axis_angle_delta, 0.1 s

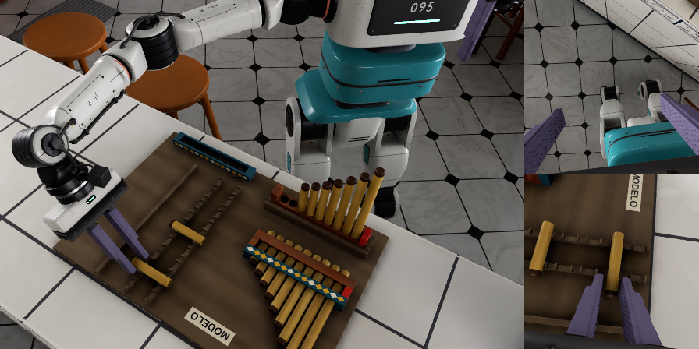R 481 -607 945, 33 38 -86, 75 -66 0, 23. L 289 97 1200, 0 0 -100, 0 -100 0, 128. Base. Camera 894 -470 1668, -62 14 -77, 17 98 4

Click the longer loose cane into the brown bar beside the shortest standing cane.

right position: 0.0 0.0 -0.3; rotation: -0.64 -0.77 -0.02 0.1
left position: 0.0 0.0 0.0
base: 0.0 0.0 0.0
